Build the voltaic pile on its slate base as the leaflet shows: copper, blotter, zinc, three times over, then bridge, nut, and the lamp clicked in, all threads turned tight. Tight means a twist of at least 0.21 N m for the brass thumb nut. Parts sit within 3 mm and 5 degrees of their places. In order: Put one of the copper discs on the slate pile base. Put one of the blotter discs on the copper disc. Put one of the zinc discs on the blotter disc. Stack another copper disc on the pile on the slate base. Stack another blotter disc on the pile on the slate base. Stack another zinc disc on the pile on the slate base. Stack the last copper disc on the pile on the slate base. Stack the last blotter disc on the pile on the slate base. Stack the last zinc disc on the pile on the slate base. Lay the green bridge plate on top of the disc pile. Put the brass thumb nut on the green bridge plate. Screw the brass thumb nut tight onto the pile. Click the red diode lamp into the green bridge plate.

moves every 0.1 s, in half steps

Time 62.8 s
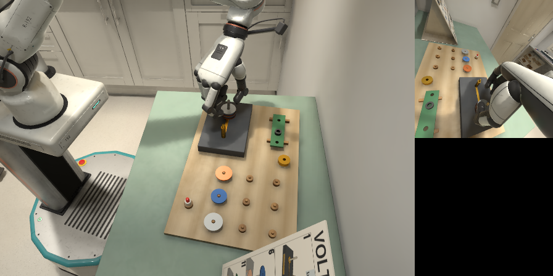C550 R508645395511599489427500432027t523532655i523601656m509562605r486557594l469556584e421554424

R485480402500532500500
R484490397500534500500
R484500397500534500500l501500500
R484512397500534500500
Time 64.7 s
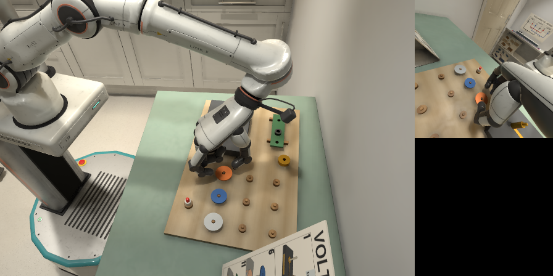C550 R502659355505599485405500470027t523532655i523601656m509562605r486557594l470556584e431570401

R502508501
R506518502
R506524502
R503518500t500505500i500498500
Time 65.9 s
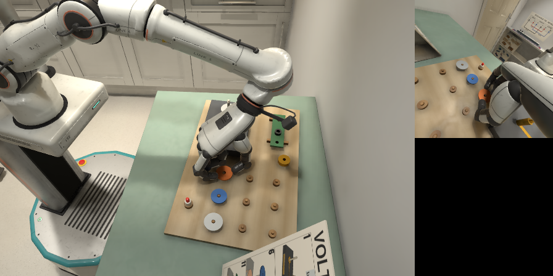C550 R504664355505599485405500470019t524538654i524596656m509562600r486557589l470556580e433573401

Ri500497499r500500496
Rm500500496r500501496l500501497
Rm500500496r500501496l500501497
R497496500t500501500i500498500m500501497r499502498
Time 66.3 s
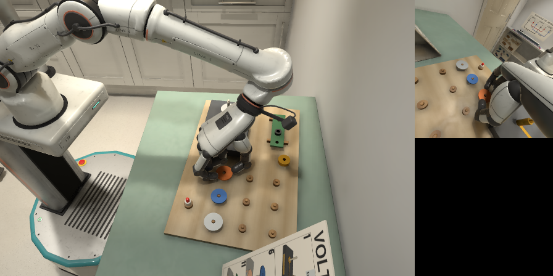C550 R504664355505599485405500470019t524539654i524596656m509562594r486558584l470558576e433573401

R497492500m500501500l501500500
R498486499r499501501l500500501
R498480499m500500502l500500502
R498468503500496500500
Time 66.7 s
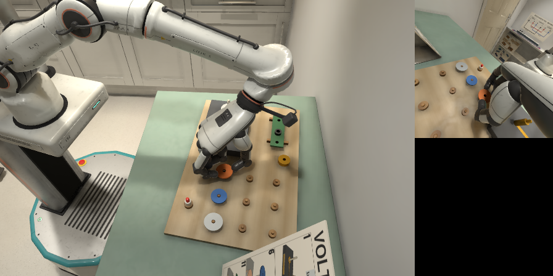C550 R504661355505599485405500469020t524538655i524596656m509563595r486559585l469558577e433572401

R497450508500490500500
R500432524500480500500
R502424551500472500500
R505430575500468500500t500503499i500497499r500500501
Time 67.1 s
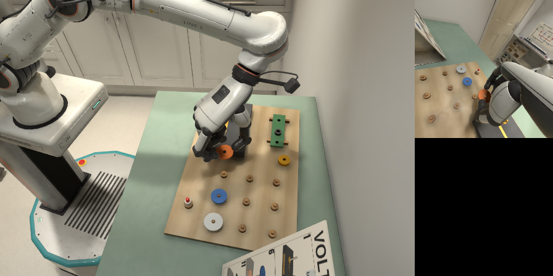C550 R505647363508599487411501453020t524538655i524595656m509563596r485559585l469558577e428563406

R506444594499466502500r500501500l501500500
R508464602499466502500m500500499r500501499l501500499
R508480605500466500500t500504499i500496499m500500498r500501497l501500498
R508488605500470500500m500500497l501500498
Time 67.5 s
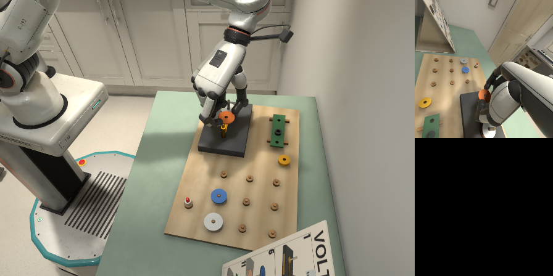C550 R507640385511599488427500432019t524538655i524595656m509563594r486559584l469558576e420553417

R509494603500478500500r500501498l500501498
R507502589502486501500i501496499m500501498r500501498
R505504568
R502502538
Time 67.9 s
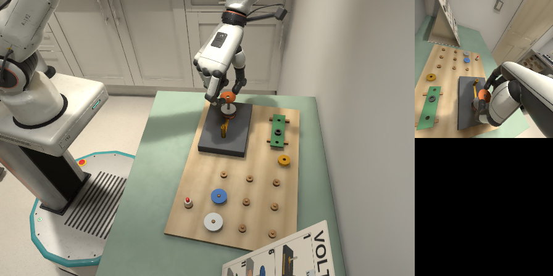C550 R508640403511599489433499426020t524538655i524595657m509564592r486560582l469559574e419552426

R498502513
R497500500i500497499
R498498496501500498500t500503499i500498499m500499502r500499501l501499501
Rm500499503r500499503l501499502
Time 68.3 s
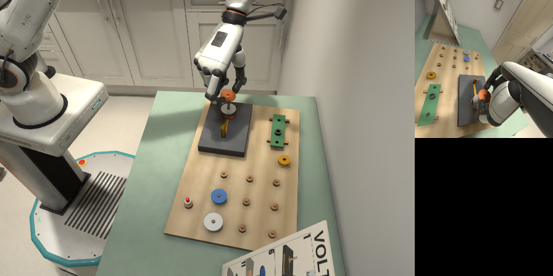C550 R509641404512599489433500426019t524538655i524595657m509563593r486560582l469558575e420553426

Rm500499503
Rm500500502r500500502l501499502
hold
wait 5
R498504496
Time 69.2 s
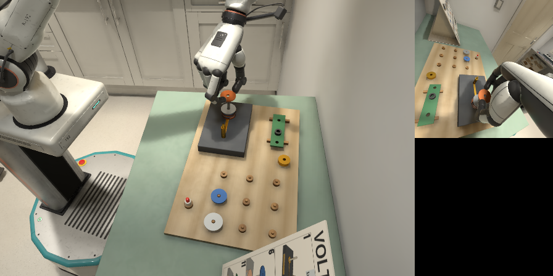C550 R509641404512599489433500426019t524538655i524595657m509563596r486559585l470557577e420552426

R498510496
R498514496
R498512499
R498512499
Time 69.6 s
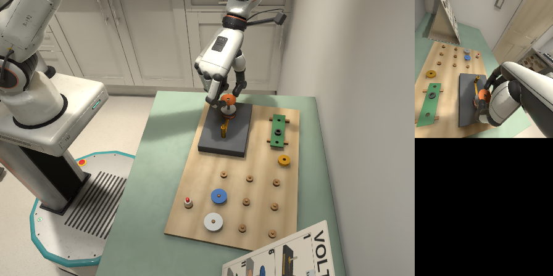C550 R509644403512599489433500426019t524538655i524595657m509563596r486559585l470557577e420553426

R497514500
R496524499
R498530499t500502499m500500501r500500501
R498526499t500501500i500499500r500500501
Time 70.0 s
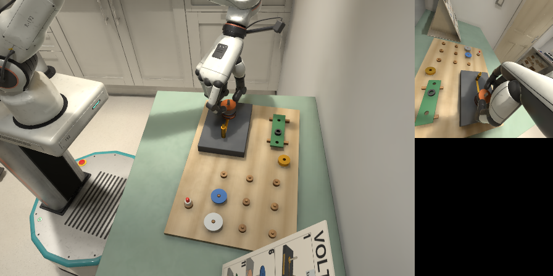C550 R509650403512599489433500426019t524538654i524595656m509563596r486559586l470557577e422555426

R497514498t500499500i500501500m500500499r500500499
Rt500498500i500502500m500500499r500500499
Rt500498500i500503500
R497496500t499497500i499503500
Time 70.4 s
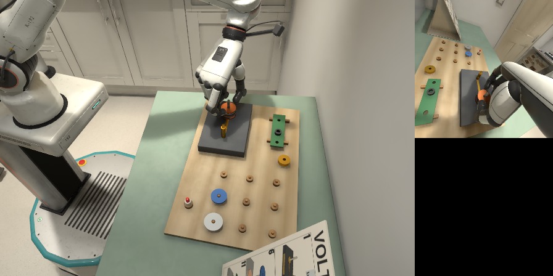C550 R509651403512599489433500426022t524536655i524598657m509563595r486559585l470557577e422555426

Rt499496500i499504500m500500502r500500502l500500501
Rm500499506r500499503l500499502
Rt500498500m500499507l500500504
Rm500500506r499500503l500500504
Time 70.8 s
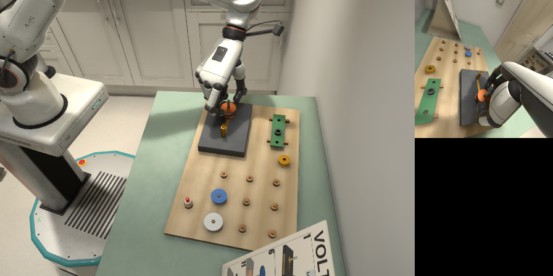C550 R509651403512599489433500426027t523533655i523601657m509562602r486558588l469556580e422555426

R498492499m500500504r499500503
R498484499r500500503l500500502
R497476498r500500503l501500502
R496472492t500502500i500498500m500500501r500499503l501499502
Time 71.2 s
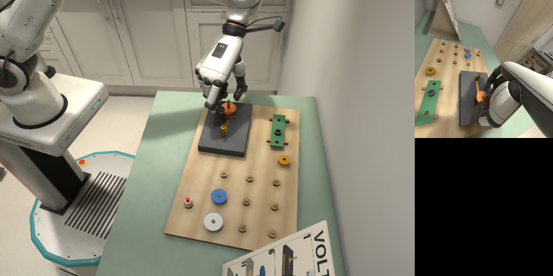C550 R509648403512599489433500426027t523533655i523601657m509562605r486558592l469556584e421554426

R494472468t500504499m500500499l501499501
R487474439t500501500m500500501
R483478411
R480480394m500500501
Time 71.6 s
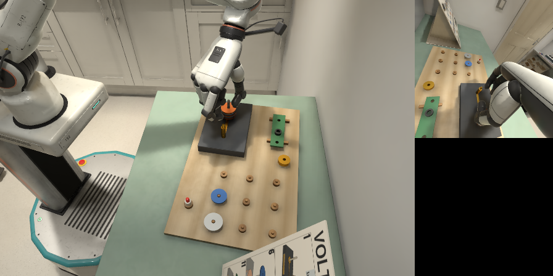C550 R506643388512599490433500426025t523534654i523599657m509562606r486557593l470555584e418551421

R480486391
R480492391
R481500387
R481508390
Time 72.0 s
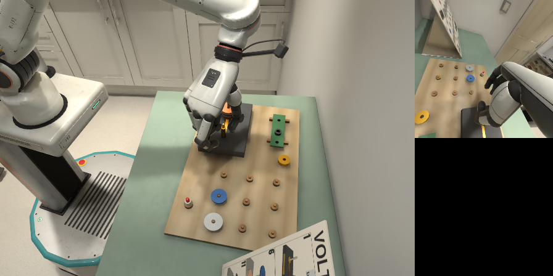C550 R503642364512599490433501426025t523534655i523599657m509562606r486557593l470555584e415549412

R480518389
R481526397
R483544404497500500500
R486558421
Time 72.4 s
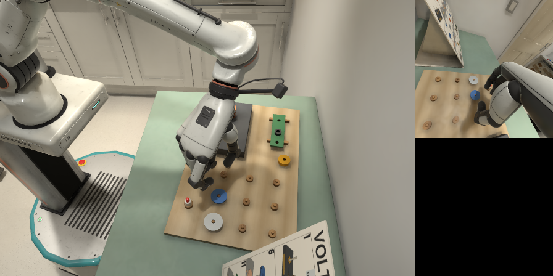C550 R500650343511599491433501426025t523534655i523599657m509562606r486557593l470555584e416551403

R490560449
R495546479
R498526496
hold
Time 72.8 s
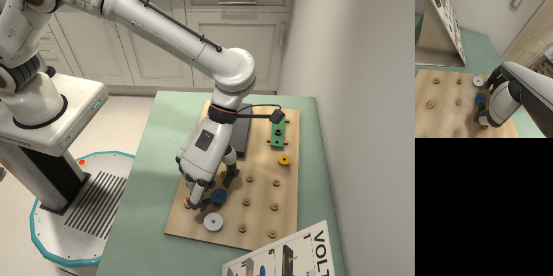C550 R499659338511599490433500426025t523534655i523599657m509562606r486557593l470555584e419554400

hold
hold
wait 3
R499500502
hold
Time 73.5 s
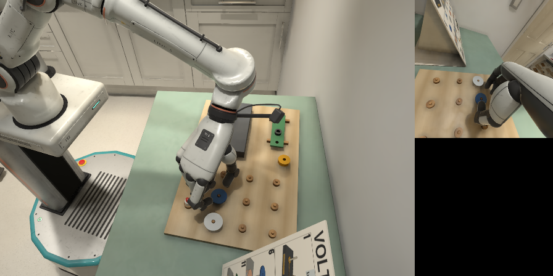C550 R499659338511599489433500426025t523534655i523599657m509562606r486557593l470555584e419554400

hold
hold
R502510501
R505520504
R503524502
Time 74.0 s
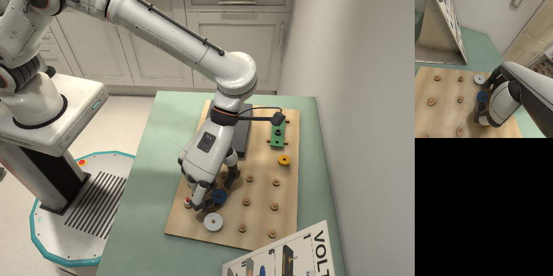C550 R500662339511599489433500426025t523534655i523599657m509562606r486557593l470555584e420556400

R502518501t501504500i501497500
R497512500t501506500i501495500
R497506500i501495500
Ri500495500
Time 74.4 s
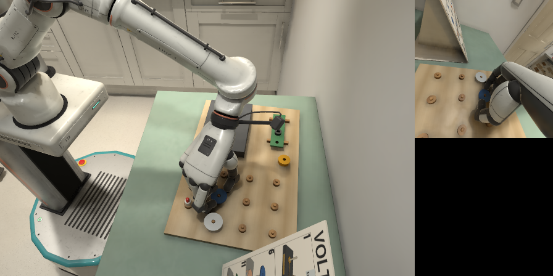C550 R500664339512599489433500426018t524539655i524594657m509562606r486557593l470555584e421557400

Rt500498500i500499500
Rt500499499i500498499m500500497r500500498l500500498
Ri500499499m500500495r500500496l501500496
Rt500502499i500497499r500500496
Rm500500496r500501496l501501497
